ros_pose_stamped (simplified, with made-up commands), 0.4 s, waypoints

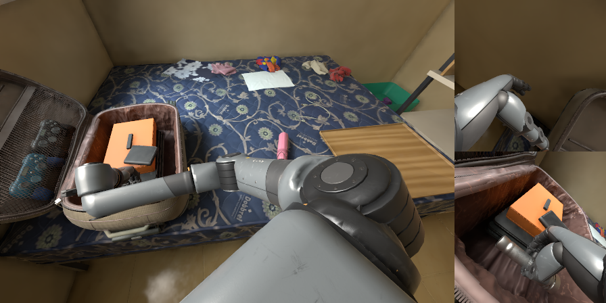R 573 46 141, -11 4 -99, 89 -44 -12, 22, tips 17 27 123, 25 65 125, 6 65 124, -14 63 121. L 555 468 334, 90 -13 -41, 4 -92 39, 96, tips 17 13 122, 29 -106 123, 6 -107 125, -18 -107 121. Base. Head -38 50. Camera 111 -47 722, 51 -40 -77, -62 -79 0
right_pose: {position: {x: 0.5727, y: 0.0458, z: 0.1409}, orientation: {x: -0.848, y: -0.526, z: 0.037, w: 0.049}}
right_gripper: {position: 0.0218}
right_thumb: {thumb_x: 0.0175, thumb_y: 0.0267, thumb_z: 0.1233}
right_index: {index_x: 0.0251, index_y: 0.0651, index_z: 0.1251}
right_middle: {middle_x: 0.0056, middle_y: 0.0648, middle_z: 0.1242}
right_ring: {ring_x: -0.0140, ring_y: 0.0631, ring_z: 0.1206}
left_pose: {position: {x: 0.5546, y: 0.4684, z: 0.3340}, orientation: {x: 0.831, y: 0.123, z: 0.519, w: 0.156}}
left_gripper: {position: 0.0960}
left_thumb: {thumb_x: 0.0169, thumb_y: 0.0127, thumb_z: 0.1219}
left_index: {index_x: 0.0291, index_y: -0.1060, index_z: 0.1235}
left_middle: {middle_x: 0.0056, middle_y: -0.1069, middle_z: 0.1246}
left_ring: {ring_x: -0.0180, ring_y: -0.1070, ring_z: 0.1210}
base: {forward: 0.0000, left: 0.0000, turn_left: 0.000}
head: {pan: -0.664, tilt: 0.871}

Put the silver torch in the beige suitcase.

right_pose: {position: {x: 0.5732, y: 0.0451, z: 0.0849}, orientation: {x: -0.849, y: -0.526, z: 0.036, w: 0.048}}
right_gripper: {position: 0.0071}
right_thumb: {thumb_x: 0.0204, thumb_y: 0.0534, thumb_z: 0.1135}
right_index: {index_x: 0.0241, index_y: 0.0483, index_z: 0.1194}
right_middle: {middle_x: 0.0056, middle_y: 0.0578, middle_z: 0.1219}
right_ring: {ring_x: -0.0141, ring_y: 0.0595, ring_z: 0.1197}
left_pose: {position: {x: 0.5544, y: 0.4684, z: 0.3341}, orientation: {x: 0.831, y: 0.122, z: 0.520, w: 0.156}}
head: {pan: -0.663, tilt: 0.871}
